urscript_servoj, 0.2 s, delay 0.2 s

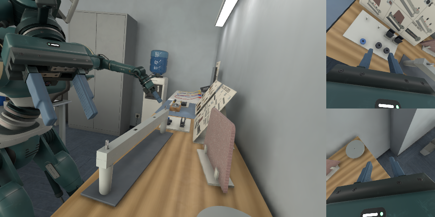R joints 125 77 -106 131 -114 91 78, 441 -363 256, 61 -32 -73, -46 -89 0, 50. L joints 84 108 -90 121 -105 44 41, 411 481 133, 68 0 -73, 26 -94 24, 44. Torso joints 351. Base. Camera 615 -601 337, -16 96 -22, 98 19 11
servoj([2.1872, 1.3384, -1.8427, 2.2815, -1.9970, 1.5883, 1.3555]) # right
rq_move(139) # right
servoj([1.4720, 1.8801, -1.5633, 2.1149, -1.8276, 0.7638, 0.7099]) # left
rq_move(153) # left
set_torso([0.351])
set_base([0.000, 0.000, 0.0000])

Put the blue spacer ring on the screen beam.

servoj([2.2159, 1.6686, -1.8088, 2.2693, -2.0202, 1.2513, 0.8098]) # right
servoj([1.4557, 1.9623, -1.8318, 1.9386, -1.6484, 0.2584, 0.0121]) # left
set_torso([0.353])
set_base([0.000, 0.000, 0.0001])
